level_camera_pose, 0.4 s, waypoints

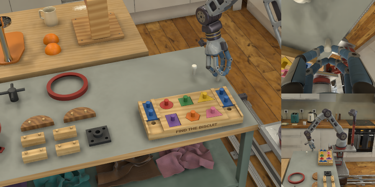R 278 1075 1469, 22 94 -26, 75 1 66, 15, tips 18 -16 146, 18 15 146, -18 7 143, -18 -5 142. Base. Camera 1126, -3 62 78, 100 5 0
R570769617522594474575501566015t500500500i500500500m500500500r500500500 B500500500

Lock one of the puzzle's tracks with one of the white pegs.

R570763615521594474577501564001t500512496i500483494m500494497r500506498
